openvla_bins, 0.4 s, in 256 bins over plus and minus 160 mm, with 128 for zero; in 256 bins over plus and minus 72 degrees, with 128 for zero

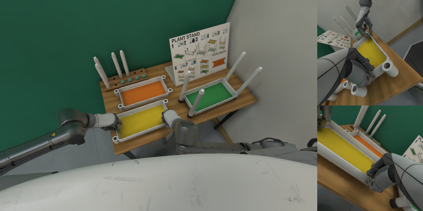R 43 97 728, -3 41 91, -37 -85 38, 0, tips 17 44 133, 26 57 135, 7 57 135, -11 44 66. L -225 122 714, 7 45 89, -93 36 -11, 0, tips 17 -43 133, 27 -56 135, 6 -56 135, -11 -44 65. Base. Head -6 61. Camera 751, 0 -48 -88

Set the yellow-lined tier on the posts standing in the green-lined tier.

129 71 102 128 128 128 0 128 128 128 128 128 128 128 128 128 128 129 124 128 72 101 128 128 128 0 128 128 128 128 128 128 128 128 128 128 127 126 128 128 128 128 128
